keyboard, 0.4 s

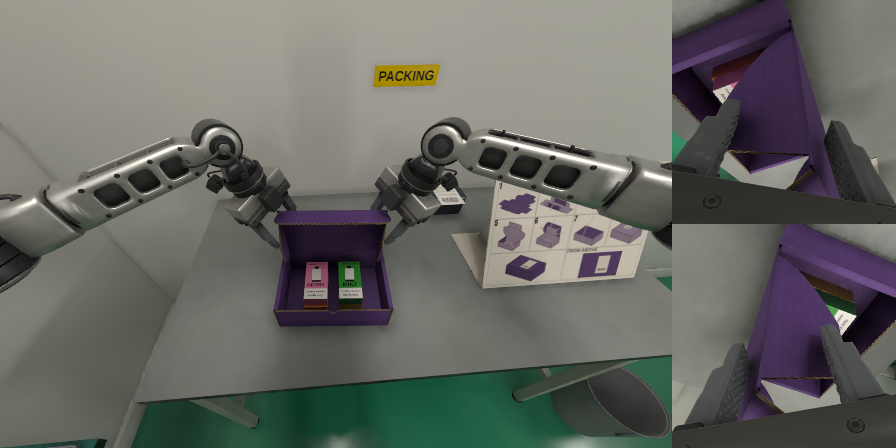R 95 366 358, -34 94 5, 51 23 -83, 55. L -108 367 354, 34 94 4, 50 -22 84, 66. Base. Head 0 45. Camera 562, 0 71 71, 100 0 0

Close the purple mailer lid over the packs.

R> d3 f21 s26 i8 q2 x10 L> a4 f20 s26 i8 e2 x21
